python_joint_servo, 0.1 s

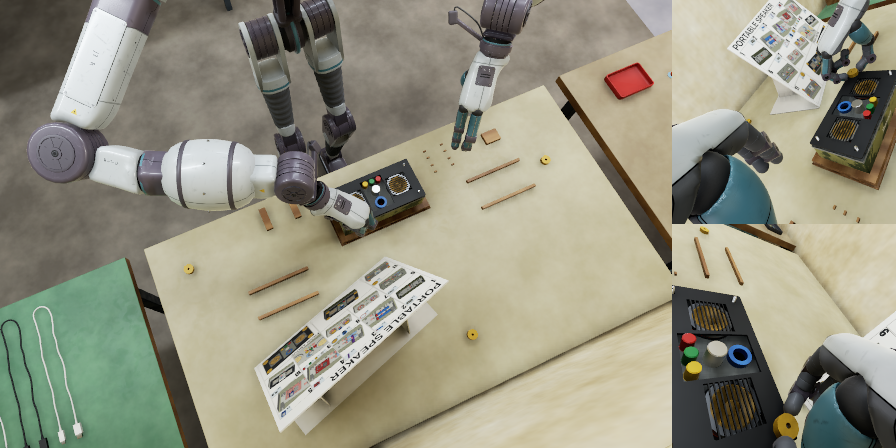R joints 57 53 -75 120 45 -53 26, 537 -97 74, 0 -3 -100, 72 70 -2, 11, tips 24 36 133, 27 80 136, 9 55 89. L joints 14 66 -18 138 56 -66 17, 446 243 192, 1 1 -100, -81 58 0, 119, tips 21 14 152, 29 -129 154, 6 -130 155. Torso joints 568. Base. Camera 861 -262 1185, -29 12 -95, 41 91 -1
right.servo_j([0.997, 0.920, -1.312, 2.089, 0.790, -0.933, 0.452])
right.gripper.move(0.011)
right.move_thumb(0.024, 0.036, 0.133)
right.move_index(0.027, 0.080, 0.136)
right.move_middle(0.009, 0.055, 0.089)
left.servo_j([0.248, 1.153, -0.311, 2.411, 0.983, -1.148, 0.290])
left.gripper.move(0.119)
left.move_thumb(0.021, 0.014, 0.152)
left.move_index(0.029, -0.129, 0.154)
left.move_middle(0.006, -0.130, 0.155)
torso.move(0.568)
base.move(0.000, 0.000, 0.000)

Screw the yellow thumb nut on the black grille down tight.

right.servo_j([0.997, 0.919, -1.312, 2.089, 0.788, -0.935, 0.454])
right.gripper.move(0.014)
right.move_thumb(0.017, 0.034, 0.133)
right.move_index(0.033, 0.081, 0.136)
left.servo_j([0.249, 1.152, -0.312, 2.410, 0.983, -1.150, 0.290])
left.move_thumb(0.021, 0.015, 0.152)
left.move_index(0.029, -0.130, 0.154)
left.move_middle(0.006, -0.131, 0.154)
